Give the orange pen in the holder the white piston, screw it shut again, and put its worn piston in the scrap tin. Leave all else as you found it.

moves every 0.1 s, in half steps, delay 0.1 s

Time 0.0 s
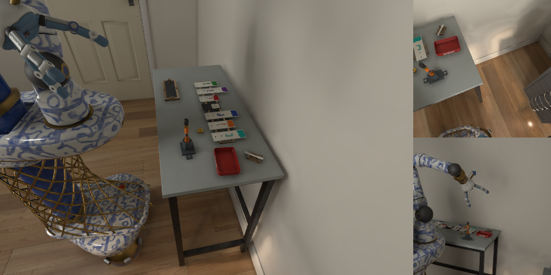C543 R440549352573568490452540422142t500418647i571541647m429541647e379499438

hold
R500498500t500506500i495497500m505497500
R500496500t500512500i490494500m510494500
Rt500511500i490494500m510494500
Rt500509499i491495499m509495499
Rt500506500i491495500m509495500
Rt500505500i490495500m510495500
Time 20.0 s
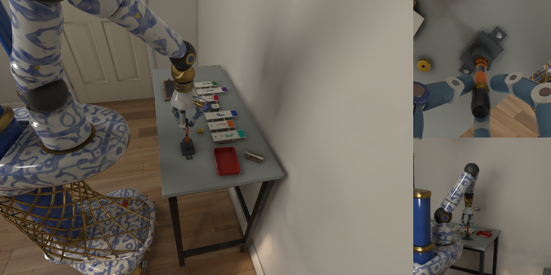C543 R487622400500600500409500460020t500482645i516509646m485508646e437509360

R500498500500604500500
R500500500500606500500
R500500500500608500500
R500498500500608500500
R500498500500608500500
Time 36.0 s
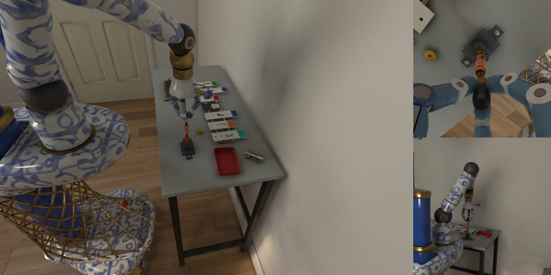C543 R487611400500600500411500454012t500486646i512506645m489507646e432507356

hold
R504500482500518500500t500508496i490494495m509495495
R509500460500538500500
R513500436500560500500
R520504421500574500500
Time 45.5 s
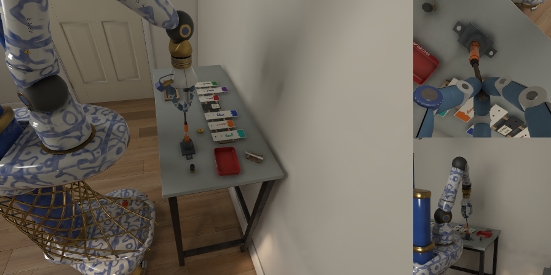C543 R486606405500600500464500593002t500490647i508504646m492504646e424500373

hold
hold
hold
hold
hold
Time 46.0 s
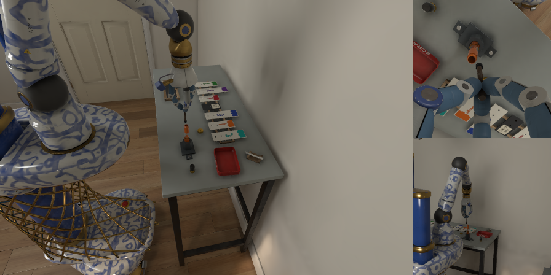C543 R486605405500600500464500593002t500490647i508504646m492504646e424500373

hold
hold
hold
hold
hold
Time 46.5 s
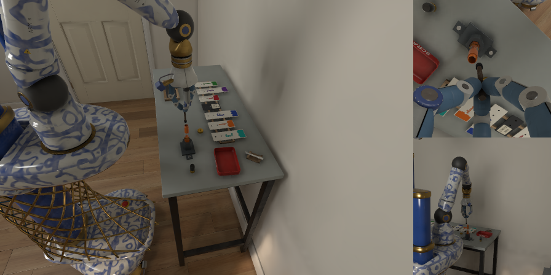C543 R486605405500600500464500593002t500490647i508504646m492504646e424500373

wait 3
R504484499496500498500
R510472497490502497500
R528486493478504494500t500515491i487489490m512490491
R547510489464504490500
R560526486455506487500
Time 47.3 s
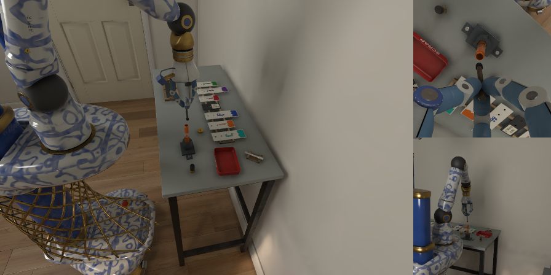C543 R489602403502600492465508593002t500490647i508504646m492504646e425500375

R566534487448506485500
R569548487445506482500
R567562485447506481500
R563574483450504481500
R559578484454504483500
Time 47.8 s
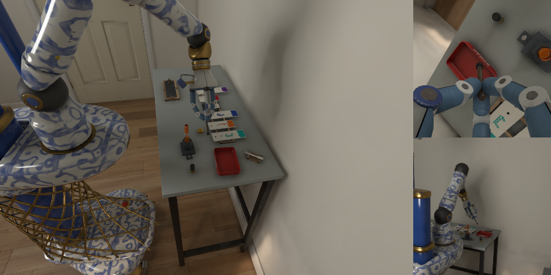C543 R506613398513585449474553581002t500490646i508504646m492504646e447513387

R550574489460502485500e571592561
R541564491466502486500
R531548491474500490500
R521534494482500494500i488489491m512491492
R510518497491500495500
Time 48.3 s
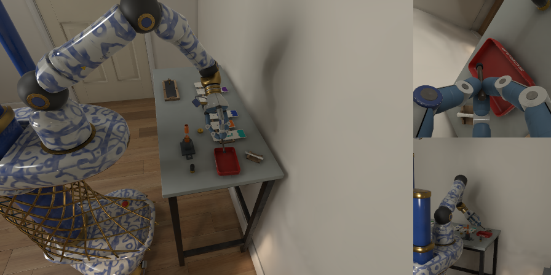C543 R518629395519563425483578560002t500490646i508504646m492504646e464535401

R503506498
hold
hold
R501514494
R503526490
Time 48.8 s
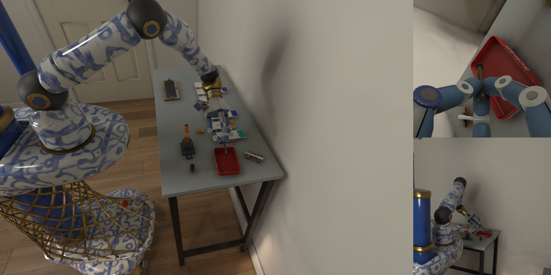C543 R521632394521557421486582556002t500490646i508504646m492504646e465538404

R505534486
R503534488
R503530488
R501524489t500512494i491492494m509493494
R501514494t500504498i497497498m503498498
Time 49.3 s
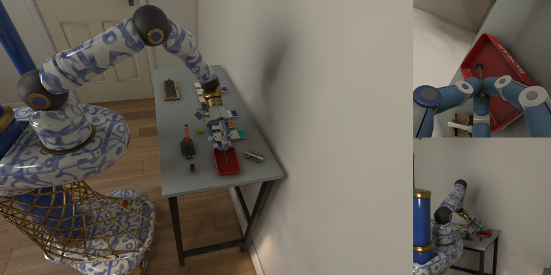C543 R521640391521557421486582555002t500490646i508504646m492504646e468543404

Rt500499500i501500500m499500500
R500500500t500499500i501500500m499500500
Rt500499500i501501500m499501500
Rt500498499i502501499m498501499
Rt500495499i505503499m495503499
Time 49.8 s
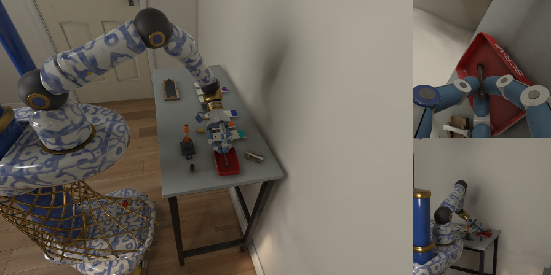C543 R522642390521557421485582556007t500488647i510505647m490505646e468544404

Rt500492499i507505500m493504500
Rt500494500m494504501
hold
hold
hold
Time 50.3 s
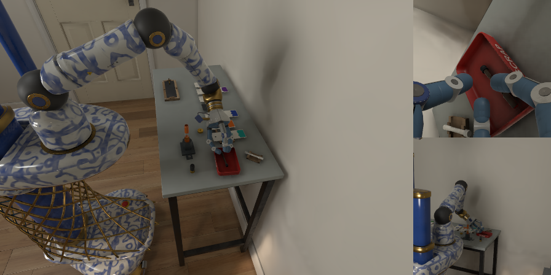C543 R522642390521557421485582556023t500480646i517510646m483509646e468544404

R497484510t500499500i501501500m499501500
R496464518t500497500i503502500m497502500
R501444524509504498500t500492500i508504500m492505500
R512436521519508495500t500490500i509505500m491505500
R531438507535516490500e486454450
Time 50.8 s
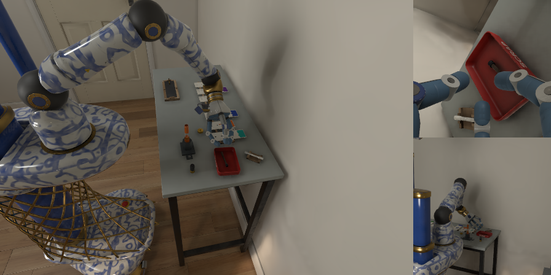C543 R522633394520561423487579559034t500475646i522512646m478513646e466540403

R548450493549524487500
R558462483554530488500
R558472483555532490500
R558488483555532492500
R559504482555534495500
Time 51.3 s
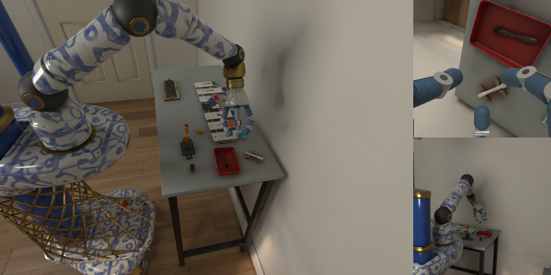C543 R535623393512588453513545588046t500469646i527515646m473515646e464531387

R559520482553536499500
R558534483551536503500
R549542485544532504500
R539546488534526504500
R522544493522516503500
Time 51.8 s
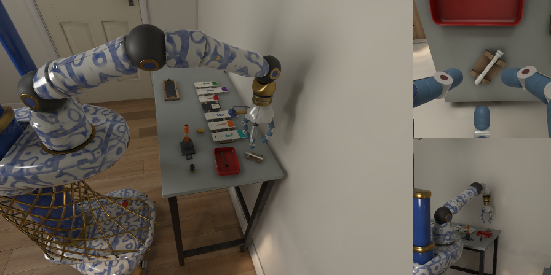C543 R548630391502599490539508592046t500469646i527515646m473515646e472545373

R510538497
R503520498503502500500
R500506500
hold
hold
R502518506t500502500i498499500m502499500
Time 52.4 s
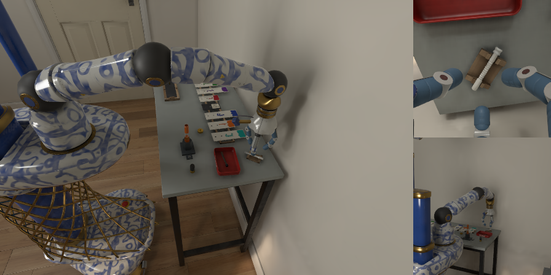C543 R551637390500600500546500589046t500469646i527515646m473515646e475553371

R507538512500498500500t500508500i496498500m504498500
R507550512500496500500t500504500i496498500
R506550511t500505500i496498500m504498500
R504542505t500504500i496498500m504498500
R501530502t500504500i496498500m504498500
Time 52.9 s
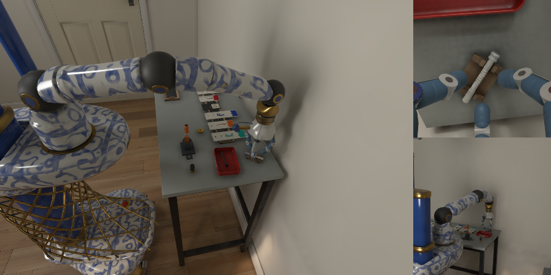C543 R552646393499600500545500589036t500475646i523513646m477513646e477560373

R499518498500498500500t500505500i496498500
R499518498t500504500i497499501m503499501
R499518498498500501500t500505500i498499501m503499501
Rt500505500i498499501m503499501
Rt500505500i497499501
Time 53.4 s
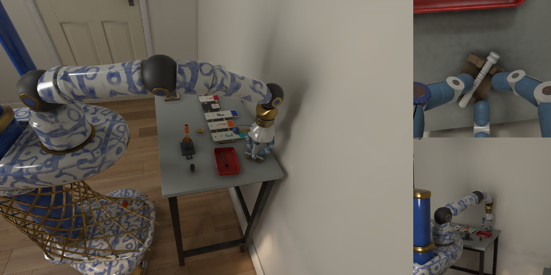C543 R553648393501600500544499590024t500482646i517510646m481511645e477561373

Rt500499500i497499501
Ri496498500
Rt500495500i503502500m500499502
Rt500495500
Rt500497500
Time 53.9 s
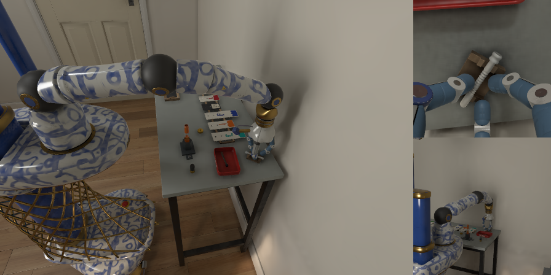C543 R553648393502600500544499590021t500482647i514508647m482511645e477561373

hold
Rm500500503
Ri503501501
Rt500503500i499499501
R492516499t500506499i497498500m502498501
Rt500506500i496497500m503498501
Rt500505500i495497500
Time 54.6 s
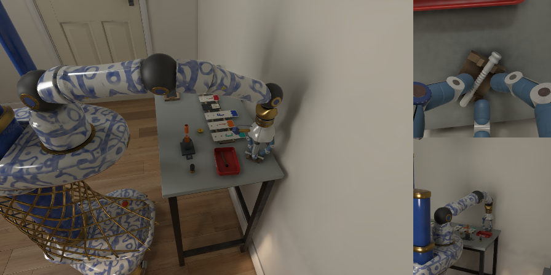C543 R553648393502600500544499590022t500483646i515509647m482510646e477561373

Rt500499500
Ri495497500
Ri495497500
Ri495497500m499500501
Ri495497500
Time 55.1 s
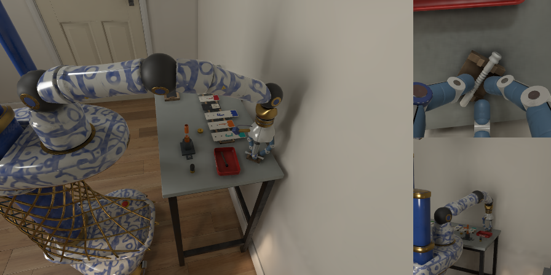C543 R553648393502600500544499590017t500482647i509505647m482511646e477560373

Rt500502499i497499498m501499500
Rt500508497i491495494m510495497
Rt500514493i484491488m518490492
Rt500516492i483490487m518490491
Ri486489488m514492492
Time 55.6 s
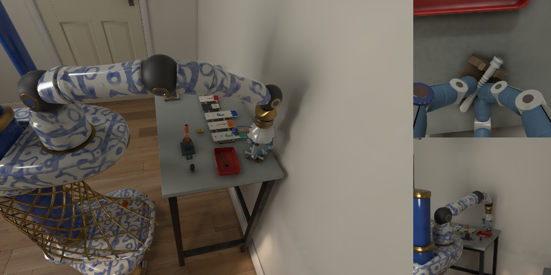C543 R552649393501600500544500590003t500486645i500503643m490506642e477561373

Rt500515492i485489487m514492491
R500500500500500500500t500515492i484488487
Rm514492491
hold
hold
R500500500
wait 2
Ri485488487m513493491
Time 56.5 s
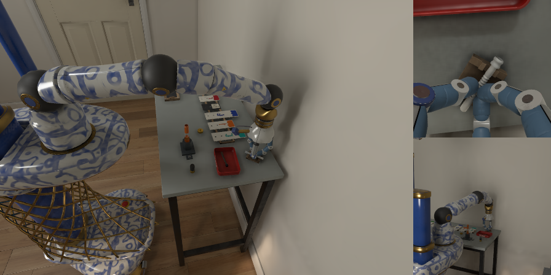C543 R552649393501600500544500590002t500487645i500503643m490505642e477561373

Ri485488486
R500502500t500513493i489490489m510494493
R500506500t500504498i502497497m501499499
R500508500t500495501i516505503m492504504
R500506500501500502500t500492502i520507504m489506505
R500506500t500492502i520507505m488506505
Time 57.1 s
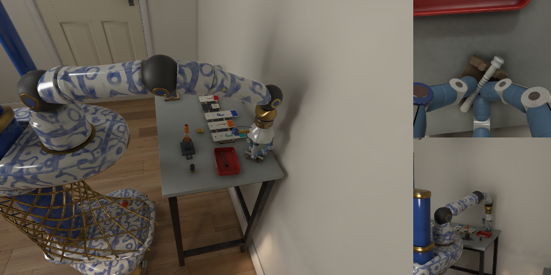C543 R552650393501600500544500590009t500485645i508505644m489506642e477561373

Rt500495502i511504503
Rt500501502i504500503m495501504
Ri502500503
Rt500503501i501499502m496500503
Rt500504500i499498501m498499502
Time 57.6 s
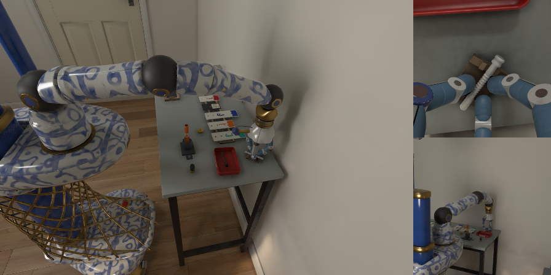C543 R553649393500600500544500590014t500483647i512508646m489508644e477562373

Rt500505500i498498501m499499502
Rt500503500i497498500
Rt500499500i496497500m500498502
Ri496497500m501498502
Ri496497500m501498501
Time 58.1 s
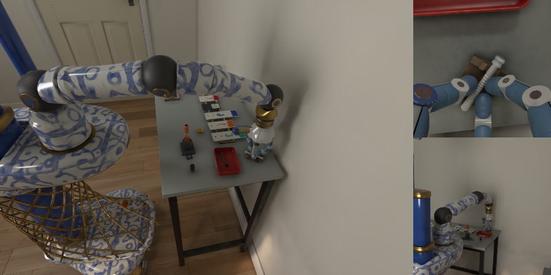C543 R553649393500600500544500590009t500485647i509506647m491507646e477562373

Ri496497500m503497500
Ri496497500m504497500
Rm504497500
Ri499499499m501499499
Rt500509496i490494493m510494493
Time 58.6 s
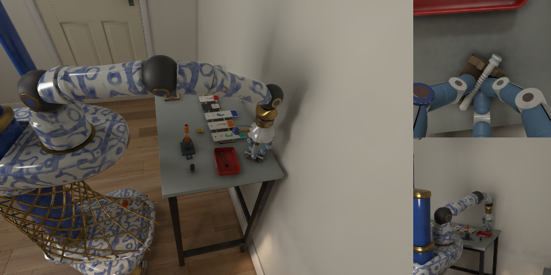C543 R553649393500600500544500590005t500484647i506503647m493504647e477562374

R499510498t500516492i481489486m518490487
R500500500t500520489i477486481m523487482
R501484502i477487482
R498460501t500518490
R496438501499502498500
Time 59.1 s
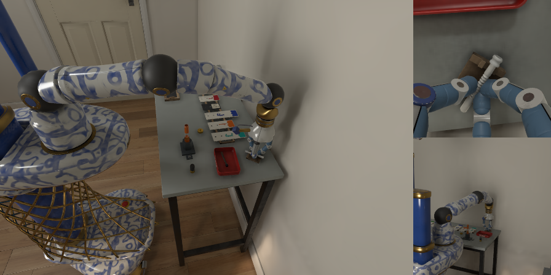C543 R553647393500600500544500590001t500486646i505503646m494503645e477561373

R481426505489506493500
R459420509475510484500
R437420514464514477500
R425424515459518474500
R421428516459518471500
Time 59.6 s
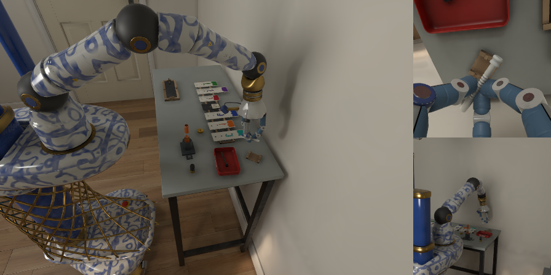C543 R543627394513597480552510585001t500486646i505503646m494503645e468536377

R420428517458518466500e420412570
R418436516457518465500
R418446519456518463500
R418458519458516462500
R418468519456516460500
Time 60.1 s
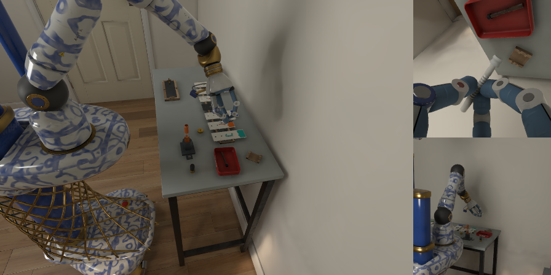C543 R522610397536574443570519569001t500486646i505503646m494503645e447514395

R420482517457514458500
R420494517458512456500
R420500517460510455500
R420504517460508455500
R427510517462506458500
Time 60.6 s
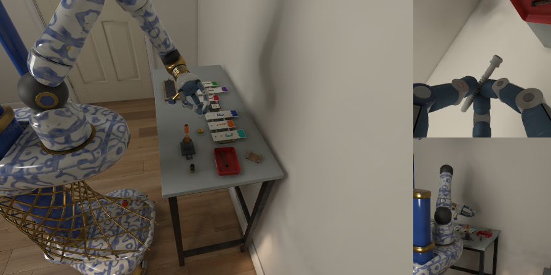C543 R500605400551531420582510556001t500486646i505503646m494503645e440516414

R435518515466504463500e516572579
R455526510476502473500
R478532504489502486500
R493526501
hold
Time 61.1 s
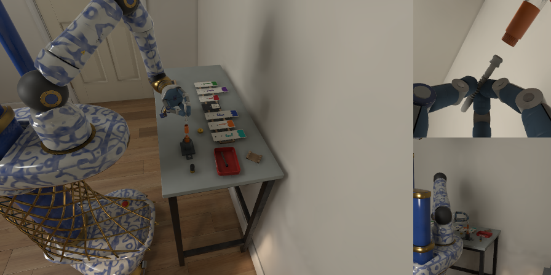C543 R488610402553501415585500553001t500486646i505503646m494503645e443531432

R500502500
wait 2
R500502500
R500506500
R500510500
R499508498
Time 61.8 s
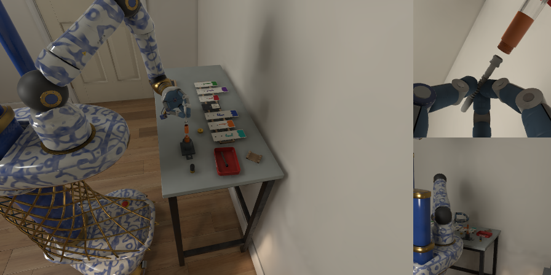C543 R488611402553501415585500553001t500486646i505503646m494503645e443533433

R499506498
R500506500
R500506500
hold
hold
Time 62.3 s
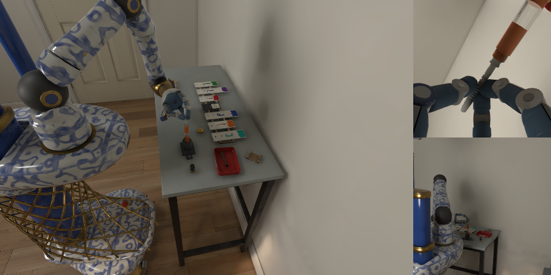C543 R488614402553501415585500553001t500486646i505503646m494503645e444535433

hold
R500502500
R500506500
R500508500
R500510500
R500512500
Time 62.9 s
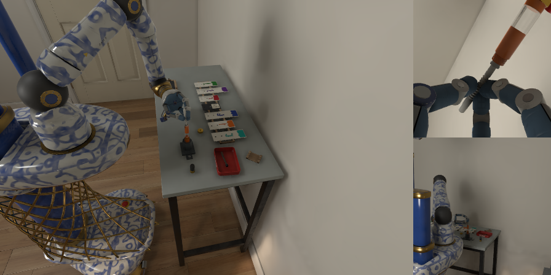C543 R488614402553501415585500553001t500486646i504503645m494503646e444536434

R503512500i479487483
R503512500
R500512500500500500500
R500512500
hold
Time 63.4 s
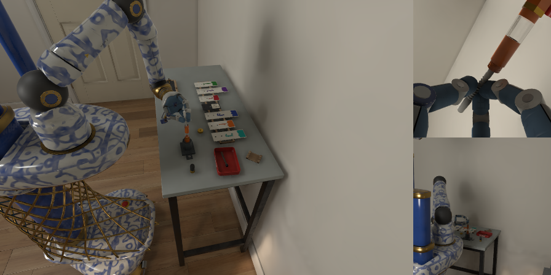C543 R488616402553500415585500553001t500486646i503503645m493502646e445538435

R501508502
R501508502
R500508500
hold
hold
